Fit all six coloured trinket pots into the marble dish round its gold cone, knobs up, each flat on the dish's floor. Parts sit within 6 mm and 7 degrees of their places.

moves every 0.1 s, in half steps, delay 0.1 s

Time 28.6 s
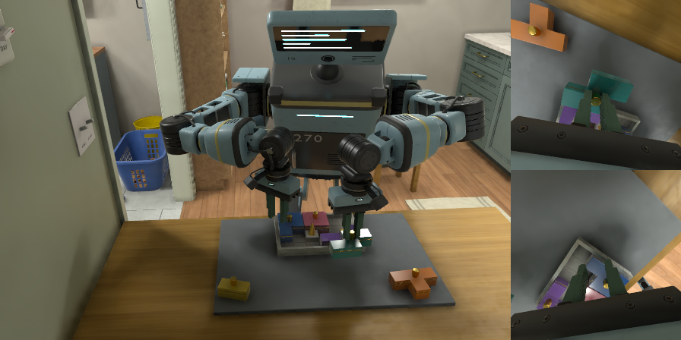C528 R507657480500600500423499563028e443610523 L551652461500600499401500486014e623590491

R443500408 L499502595502504500500e523486506
R443500408498502500500 L499500595502504500500e515486506
R443502410500504500500 L499500593502506500500e509488505
R445506411 L497504583e505490503
R446512413498502500500 L498512567500504502500
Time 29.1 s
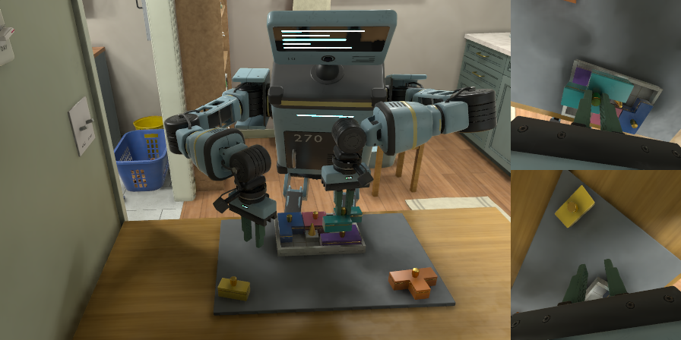C528 R492657456500600501425500566028e450609519 L551652486500600500400500490014e627587492

R454518424498502502500 L499520543
R467526444 L499530520
R483526466498502500500 L499530508
R492522485 L500524502
R497512494 L500514500
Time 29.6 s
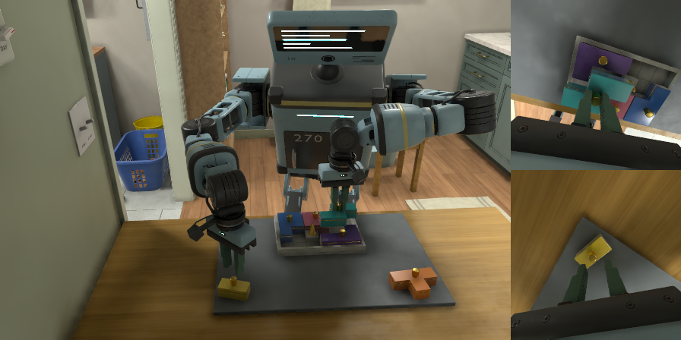C528 R482662440500600500426500567028e460611514 L550658494499600500400499492014e627590492

R502506498 L500506500
R502502500
hold
hold
R500502500 L500502500
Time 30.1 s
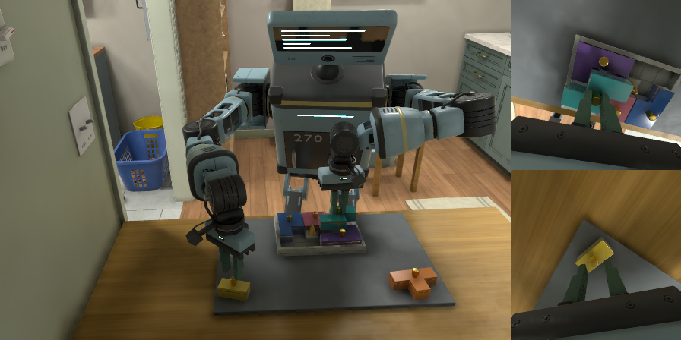C528 R482664440500600500426500567028e460612514 L550660494499600500400499492014e627590492

R502506500 L498506500502500498500
R502508500 L498508500
R500508498 L498508500
R500508498 L500510500
R502508500 L500512500
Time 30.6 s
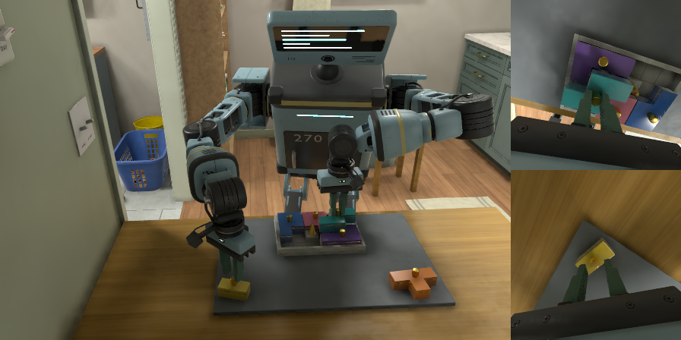C528 R483665440500600500426500567028e460613514 L550662494501600501400501491014e626591491

R502508500 L500512500
R500508498 L500510500
R500508498 L500510500
R500508498 L500510500
R500508500 L500510500
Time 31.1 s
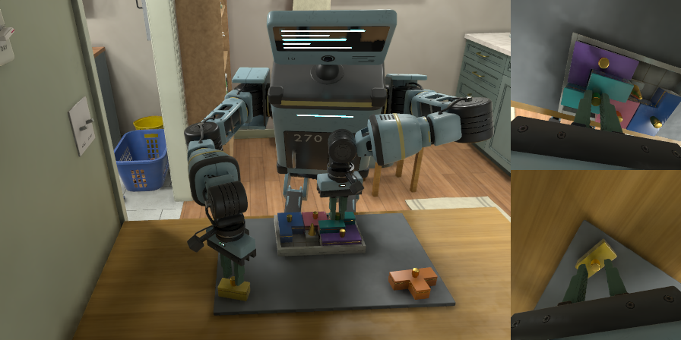C528 R483668439500600500426500567028e461614514 L550665494500600501400501491014e626593491

R500508500 L500510500
R500508500 L500510500
R500508500 L500510500
R500506500 L500512500
L500512500e500498500
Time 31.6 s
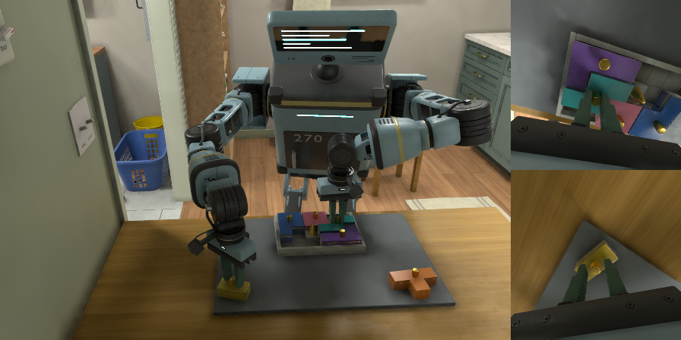C528 R483670439500600500426500567028e461615514 L550668494500600501400501491014e625595490

L500508500
hold
hold
hold
R500500500500500502472 L502502500500500500514
hold
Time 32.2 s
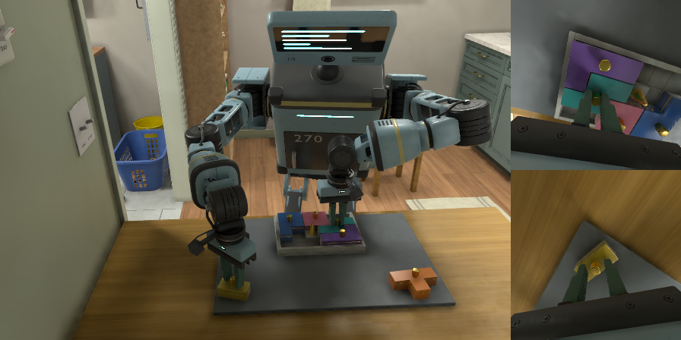C528 R483670440500600500426500567024e461615514 L550669494500600501400500492016e625594490

R500500500500500500500
hold
R500498500 L498496500
R500484500 L500484500
R500466500 L500470500
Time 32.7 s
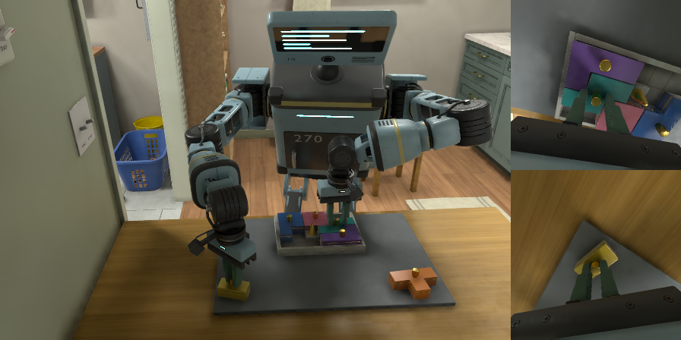C528 R483669439500600500426500567014e461614514 L550668494500600501400500491029e625594490

R502444502e500466498 L502456500
R507430505e498458500 L505450495
R519430517500498500500 L513464482
R536442535502496500500 L523482468500502500500
R557464554500492500500 L534494456
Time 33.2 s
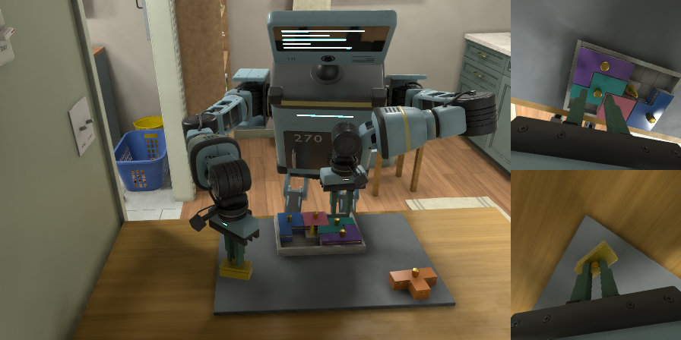C528 R487653444500600500425500566014e458606515 L553658490500600501400500492029e630590492

R573484567500492500500 L540498447500502500500
R583496576502492498500 L542500443
R585498578502490498500e490500504 L543500441500502500500
R585502578502490500500e496498503 L544500442500504498500
R585500578502492500500e506500497 L544500442
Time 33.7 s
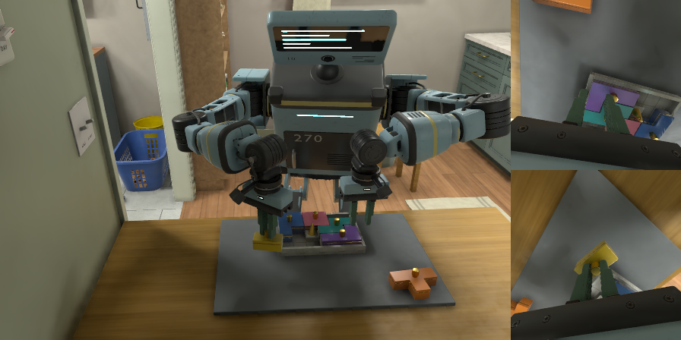C528 R508650463500600500419500559014e453606518 L564658475500600501400500494029e639592494

R586502580502490500500e513500494 L542500443500502500500
R586498580500490498500 L542500443498502500500
R585500578500490498500 L544500442498504500500
R585502578502492500500 L544502442
R585500578502492500500 L543500441500502500500
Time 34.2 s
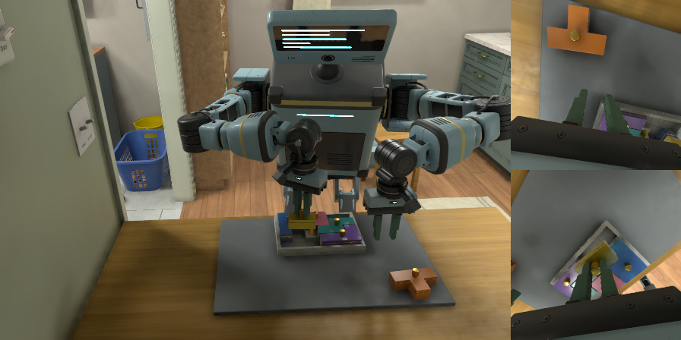C528 R530651485500600500415500552014e459606515 L576658460500600501400500497029e644594495

R585498578500490500500 L544500442
R583498578500490500500e558496481 L540506445498502500500
R579500575502492500500e558492485 L539512449498502500500e498506502
R567508562502492498500 L530520459
R550516545500494498500 L520522471498502500500
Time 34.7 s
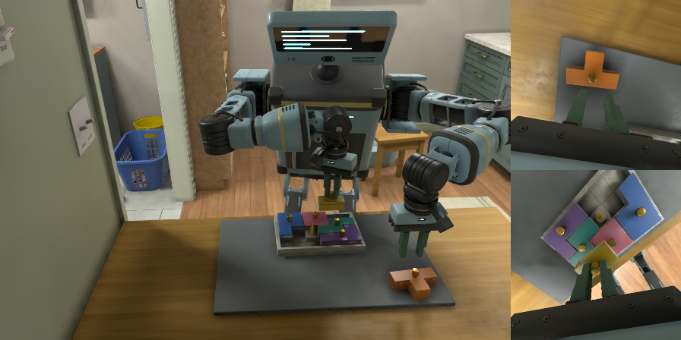C528 R551651505500600500411500545014e474606510 L586660445500600500400500498029e645597495

R526530526 L510526486500502498500
R512534510 L503516493
R503530504 L500510500
R500522500
R500512500 L500500500
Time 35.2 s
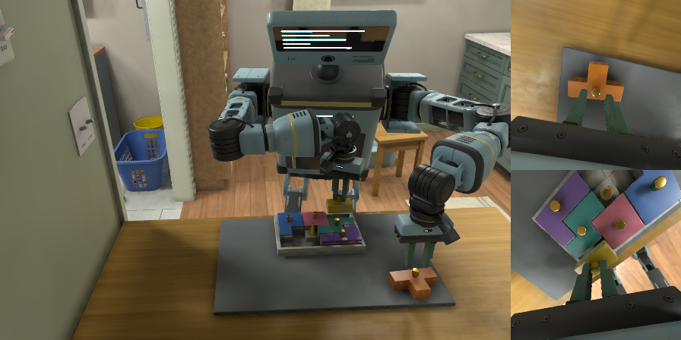C528 R555659508500600500410500544014e477610509 L587665444500600500400500499029e645599495

hold
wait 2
R500500500 L500502500
R502504500 L500506500
R502508498 L500508500
R502510498498500502500 L500508500
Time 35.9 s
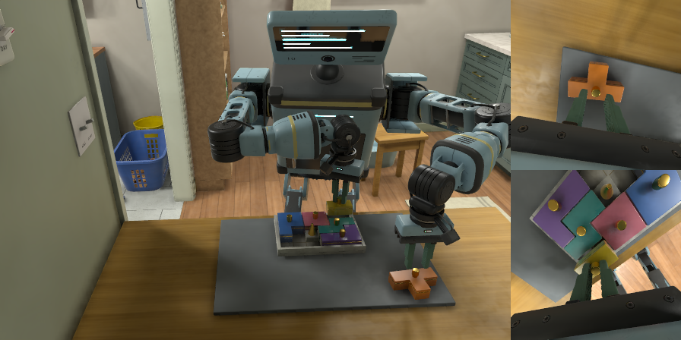C528 R555660508500600500410500544014e477611509 L587665444500600500400500499029e645599494

R500510500 L500508500
R500510502500500500500 L500508500
R498512500 L500508500
R498512500 L500510500
R500512500 L502510500
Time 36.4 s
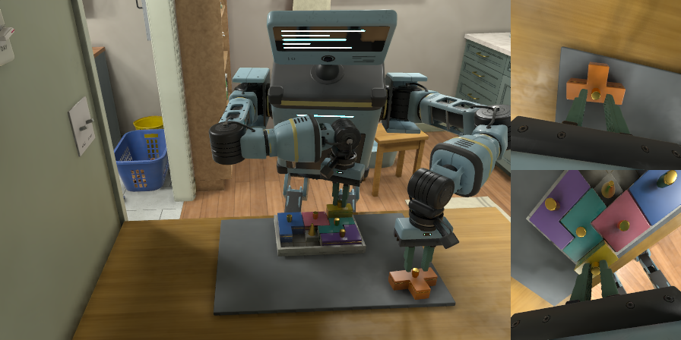C528 R555663508500600499410500544014e477613509 L587667443500600500400500499029e645600494

R500510500 L502510500
R500510500 L500508498
R500512500 L500508498
R500512500 L500508500
R500510500 L500508500
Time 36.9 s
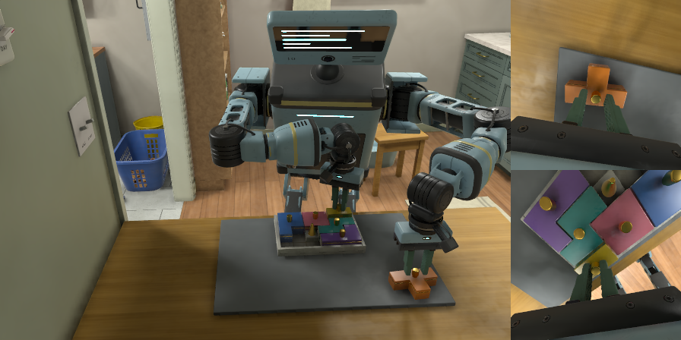C528 R555666508500600500410500544014e477614510 L587670443500600500400500499029e645602494

R500510500 L500506500
R500512500
R500508500
R500504500
R500500500
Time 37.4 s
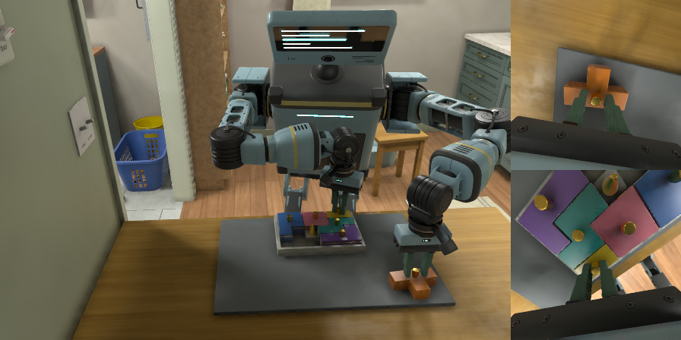C528 R555668508500600499410500544014e478615510 L587671443500600500400500499029e645602494

hold
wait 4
R500500500500500500514 L500500500500500500472
hold
hold
hold
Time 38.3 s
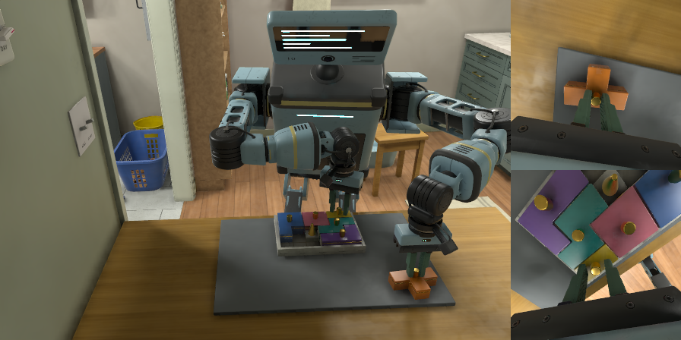C528 R555668508500600499410500544028e478615510 L587671443500600500400500499015e645602494

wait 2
R500492500 L500492500
R500476500 L500476500
R498454500 L498454500
R496436501 L498436500500498500500
R487430496 L493430505500488500500
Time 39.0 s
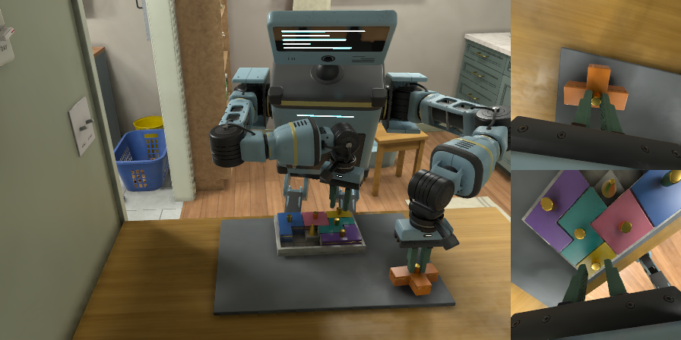C528 R555661508500600499410500544028e477611509 L587664443500600500400500499015e645598495

R472438490 L480434513500472500500
R455456487 L465452522500454500500
R441478483 L452474528500438500500e477474498
R432494480 L446490531500426500500e473478496
R430500481 L443498535500422500500e471484495
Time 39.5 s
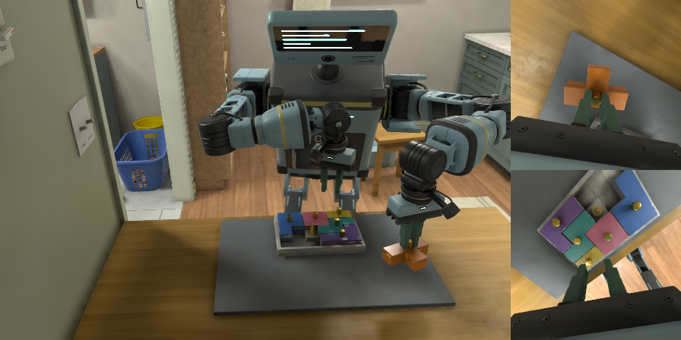C528 R544649505500600499410500544028e466607512 L579652448501600500408501461015e640591494

R432502480 L441500536500420502500e471488495
R434500480 L441500536500418502500e467484495
R432500480 L443500535500418500500
R432500480 L443498535500418500500
R432502482 L441500536500418500500
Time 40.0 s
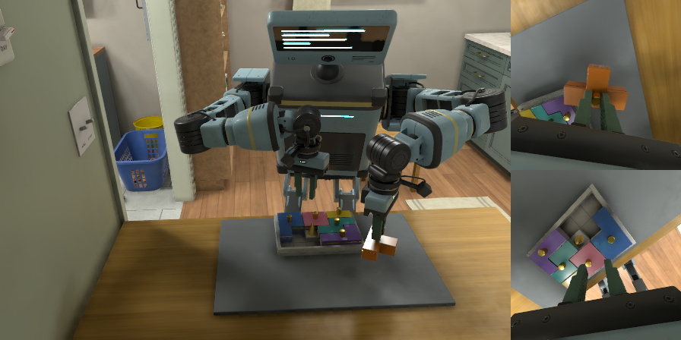C528 R526649499500600499410500544028e450608519 L563652458501600500459501409015e631587493

R432500482e446498533 L441500536500418500500
R432500480 L441498536498420502500
R432500480 L443498535498420502500e456476503
R432500480 L443498535500418500500
R432500480 L441500536500418500500
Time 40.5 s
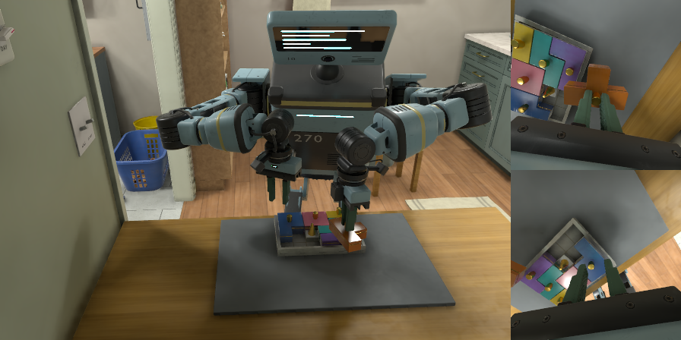C528 R508650494500600500410500544028e437608528 L548652468500600500533500406015e619582493

R432500480 L441500536500418500500
R432500480 L443500535500418502500
R434500482 L443498533500420502500
R436500482 L443498533500420500500e442478515
R445500484 L448504530500428500500e446480517
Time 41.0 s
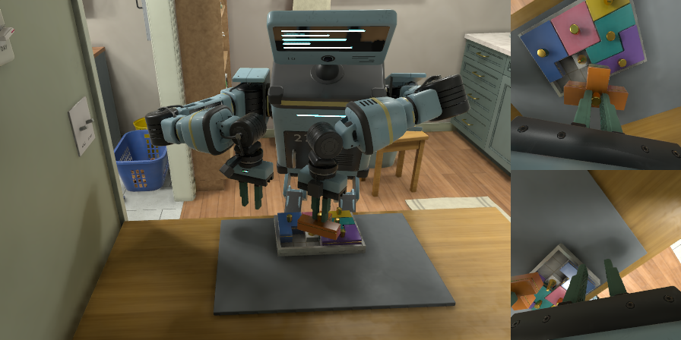C528 R490650489500600500410500544028e429609536 L532652477499600500589501454015e604578495

R458500488 L461512524500444500500
R477500494 L474520516500464500500
R489500496 L489528508500482500500
R498500498 L496530503500492502500
L500524500
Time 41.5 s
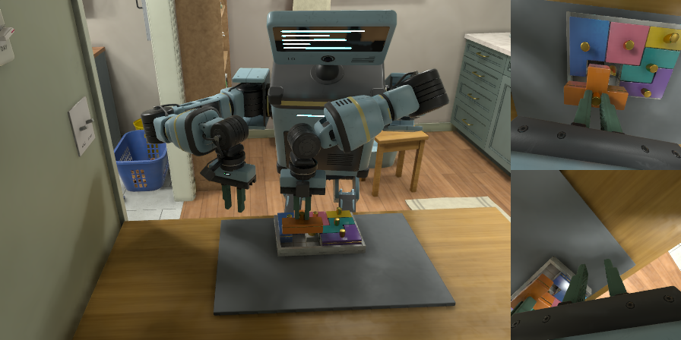C528 R482650487500600500410500544028e426610539 L524657482500600500599500490015e597579497

L500514500
L500506500
hold
hold
L500500500
L498504500
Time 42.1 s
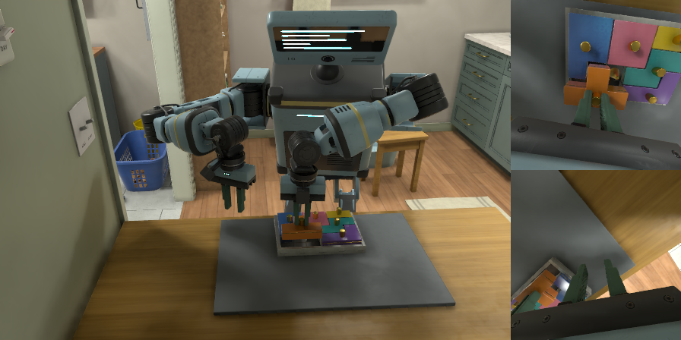C528 R482650487500600500410500544028e426610539 L524660482499600500600501490015e597580496

L496506499
hold
L498504500
L500506502
L500510500
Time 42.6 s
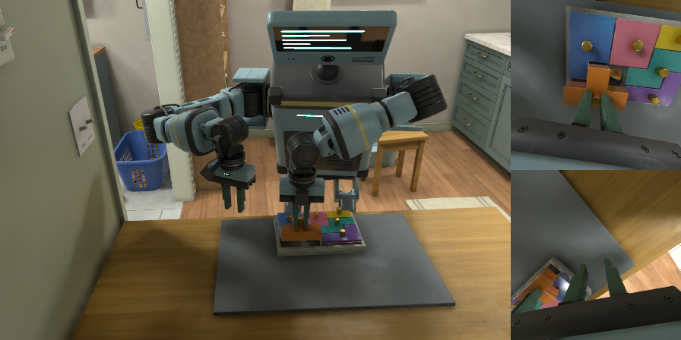C528 R482650487500600500410500544028e426610539 L523661482499600500600501490015e596581496

L500510500
L500510500
L500510500
L500510500
L500510500
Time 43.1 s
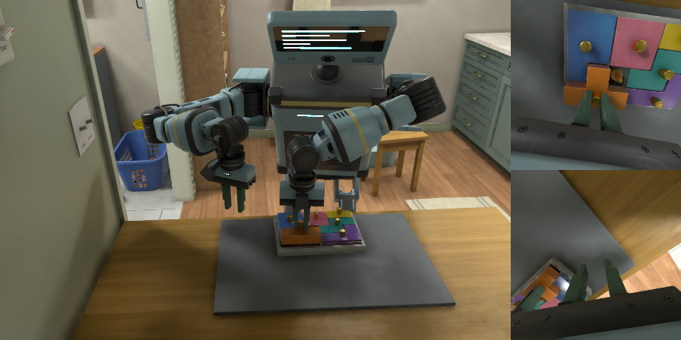C528 R482650487500600500410500544028e426610539 L523664482499600500600501490015e596582495

L500510500
L500510500
L500510500
L500510500
L500510500
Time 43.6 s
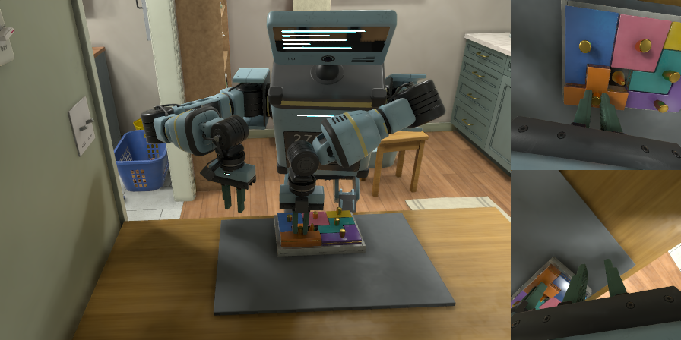C528 R482650487500600500410500544028e426610539 L523667482499600500600501490015e595584495

L500510500
L500508500
L500504500
hold
hold
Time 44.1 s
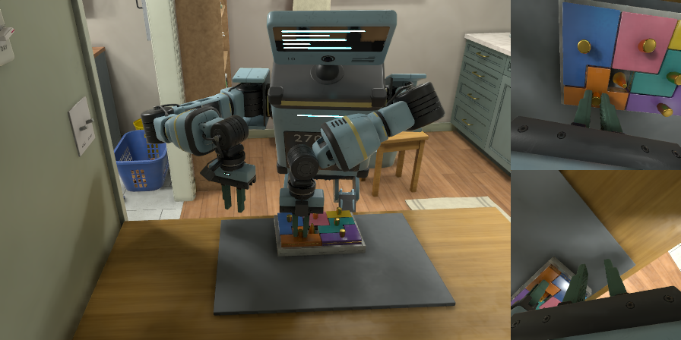C528 R482650487500600500410500544028e426610539 L523669482499600500600501490015e595585495

L500502500500500500514
hold
hold
hold
L500492500
L500476500
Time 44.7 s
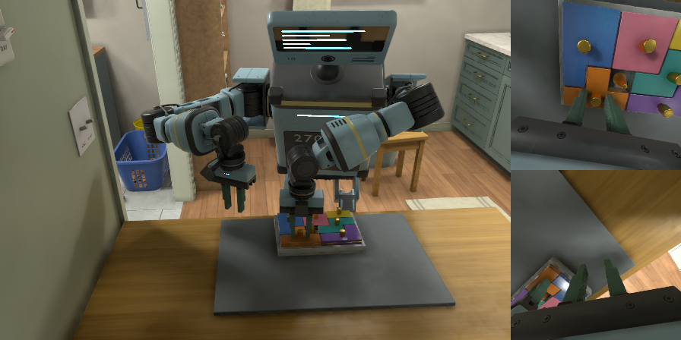C528 R482650487500600500410500544028e426610539 L523669482499600500600501490029e595585495

L502456500
L504438499
L514430502
L533432503
L553448502
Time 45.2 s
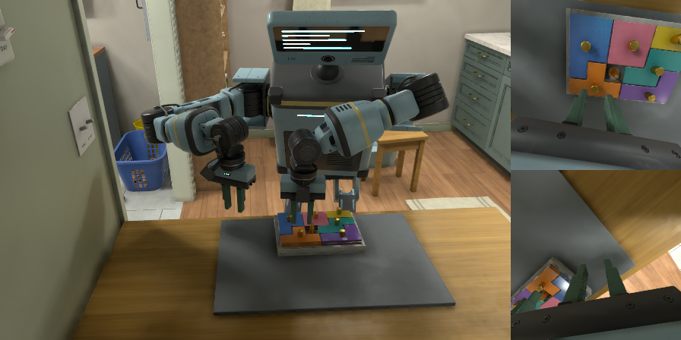C528 R482650487500600500410500544028e426610539 L526655482499600500600501490029e601576497

L571470501e568468505
L581488501
L585496503
L582500503
L573500503
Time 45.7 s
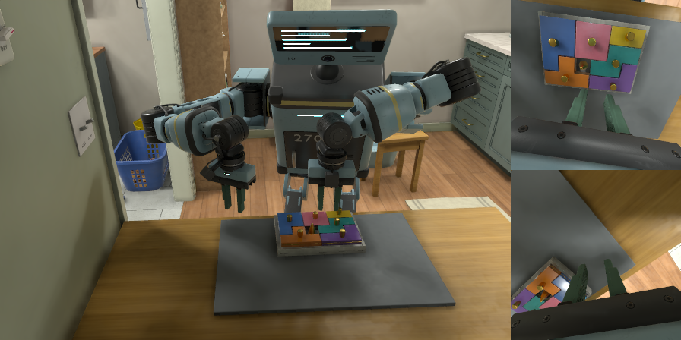C528 R482650487500600500410500544028e426610539 L546649483499600500600501490029e621571498

L553502502
L531500501
L512500500
L504500499
hold
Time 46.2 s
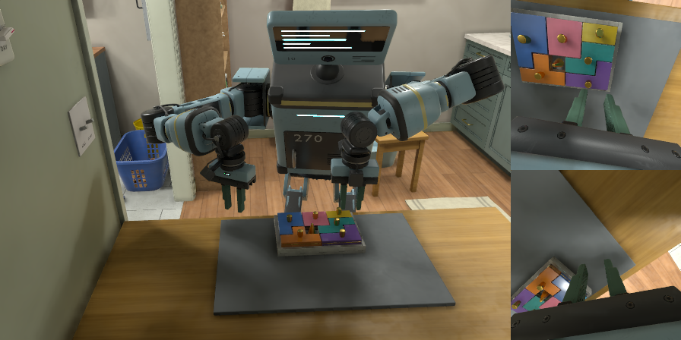C528 R482650487500600500410500544028e426610539 L556649483499600500600501490029e629571499

hold
R500500500500500500540 L500500500502500500540
R500500500500500500540 L500500500502500500540
R500500500500500500540 L500500500500500500540
R500500500500500500540 L500500500498500500537
R500500500500500500530
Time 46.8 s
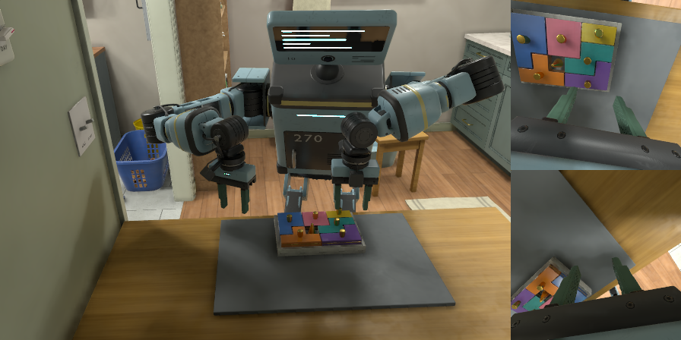C528 R482650487500600500410500544067e426610539 L556649483499600501600501490074e629571499

hold
hold
hold
hold
hold
